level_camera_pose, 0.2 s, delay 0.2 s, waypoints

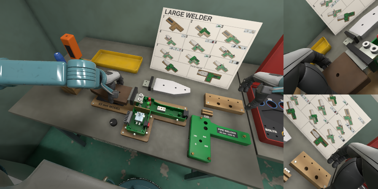R 366 362 256, 0 100 0, 28 0 96, 64, tips 15 7 124, 24 86 126, 6 87 126. L -111 427 331, 0 100 0, -27 0 -96, 78, tips 15 0 126, 24 -93 126, 6 -93 125. Base. Head 16 53. Camera 1264, 0 80 60, 100 0 0
R591590314500600500528500596064t500500500i500500500m500500500 L472607333500600500473500404078t500500500i500500500m500500500 B500500500 E500500

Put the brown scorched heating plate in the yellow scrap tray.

R592590314500600500528500596065t500499500i500501500 L472602335500600500472500404063t502456496i498526499m499524496 B500501500 E505498
